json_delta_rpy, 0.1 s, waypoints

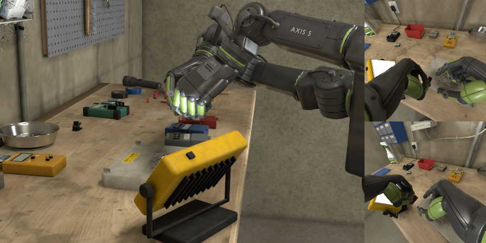R 429 -292 158, 30 66 -69, 91 -41 0, 18, tips 15 24 124, 15 71 127, 7 43 74, -10 40 66, -21 39 59. L 449 -255 152, -17 -41 -90, -98 8 15, 0, tips 25 -50 96, 19 -49 109, 7 -45 63, -10 -43 56, -22 -42 51. Camera 1053 546 397, -57 -78 -25, -81 58 2

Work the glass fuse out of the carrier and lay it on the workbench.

{"right": {"position": {"x": 4.4, "y": -0.7, "z": 8.0}, "grip": 0.18, "thumb": {"thumb_x": 0.0, "thumb_y": -0.8, "thumb_z": 0.1}, "index": {"index_x": -0.1, "index_y": 0.3, "index_z": 0.0}, "middle": {"middle_x": 0.0, "middle_y": 0.0, "middle_z": -0.9}, "ring": {"ring_x": 0.0, "ring_y": 0.0, "ring_z": 0.2}, "little": {"little_x": -0.1, "little_y": 0.0, "little_z": -0.9}}, "left": {"position": {"x": 4.4, "y": -0.7, "z": 10.0}, "rotation": {"roll": -3.0, "pitch": 4.9, "yaw": 9.7}, "thumb": {"thumb_x": -6.6, "thumb_y": 3.6, "thumb_z": 7.9}, "index": {"index_x": 1.5, "index_y": 5.0, "index_z": -5.2}, "middle": {"middle_x": 0.0, "middle_y": -0.1, "middle_z": 0.0}, "ring": {"ring_x": 0.0, "ring_y": 0.0, "ring_z": 1.0}, "little": {"little_x": 0.7, "little_y": 0.8, "little_z": 0.6}}}
